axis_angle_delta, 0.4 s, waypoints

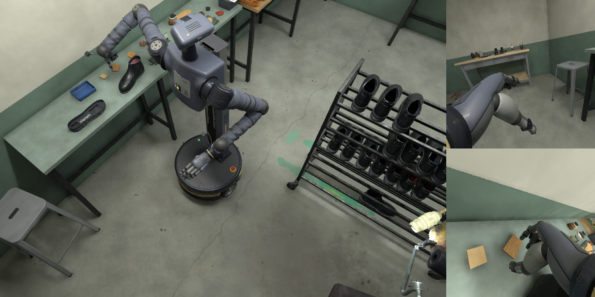R 179 -688 929, -1 -2 -100, -58 -81 2, 38, tips 15 10 125, 15 83 125, 6 44 74, -10 40 66, -21 39 59. L 329 229 869, 51 -40 -76, -86 -26 -44, 96, tips 15 12 123, 21 -106 124, 4 -106 125, -13 -107 122, -28 -104 102. Base. Camera 727 903 2283, -37 -38 -85, -70 71 -1

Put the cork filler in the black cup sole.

right position: -1.1 -1.0 -0.5; rotation: -0.01 0.00 -1.00 4.1; gripper: 5.3; thumb: 0.0 -1.0 0.0; index: 0.0 1.1 0.0; middle: 0.0 0.0 0.0; ring: 0.0 0.0 0.1; little: 0.0 0.0 -0.1
left position: 0.0 0.0 0.0
base: 0.0 0.0 0.0
